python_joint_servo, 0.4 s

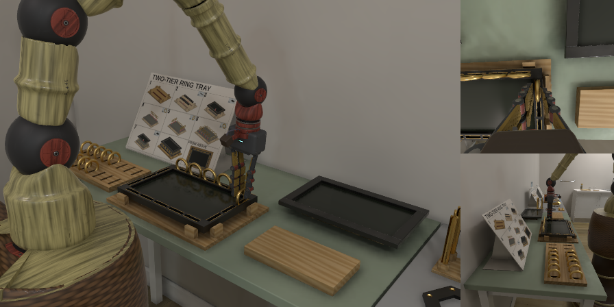R joints 7 11 38 95 5 36 -14, 548 -43 65, 0 5 -100, 6 -100 -5, 19. Torso joints 248. Base. Camera -325 -807 635, 68 63 -37, 69 -73 2
arm.servo_j([0.114, 0.199, 0.658, 1.658, 0.092, 0.633, -0.251])
arm.gripper.move(0.019)
torso.move(0.248)
base.move(0.000, 0.000, 0.000)

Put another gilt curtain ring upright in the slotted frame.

arm.servo_j([0.017, 0.124, 0.625, 1.697, 0.084, 0.693, -0.153])
arm.gripper.move(0.024)
